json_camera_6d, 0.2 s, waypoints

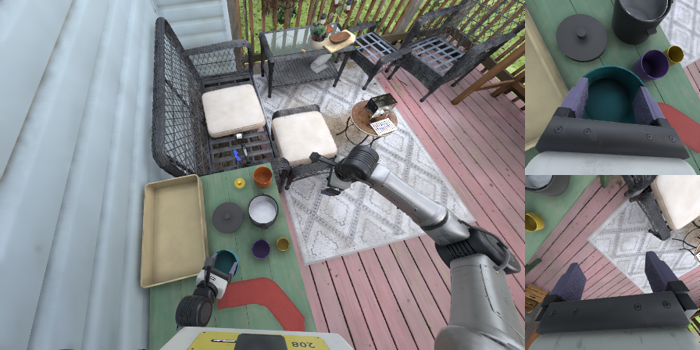R 244 16 636, -8 27 96, 30 -91 28, 94. L -142 325 646, 26 -31 91, 93 35 -15, 71. Base. Camera 874, 0 -40 -92
{"right": {"position": [0.244, 0.016, 0.636], "rotation": [-0.950, -0.312, 0.011, 0.302, -0.912, 0.278], "gripper": 0.094}, "left": {"position": [-0.142, 0.325, 0.646], "rotation": [0.270, -0.887, -0.376, 0.926, 0.346, -0.152], "gripper": 0.071}, "base": [0.000, 0.000, 0.000]}

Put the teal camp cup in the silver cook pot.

{"right": {"position": [0.245, 0.015, 0.636], "rotation": [-0.950, -0.312, 0.011, 0.302, -0.912, 0.278], "gripper": 0.094}, "left": {"position": [-0.129, 0.290, 0.615], "rotation": [0.283, -0.879, -0.384, 0.917, 0.365, -0.159], "gripper": 0.079}, "base": [0.000, 0.000, 0.000]}
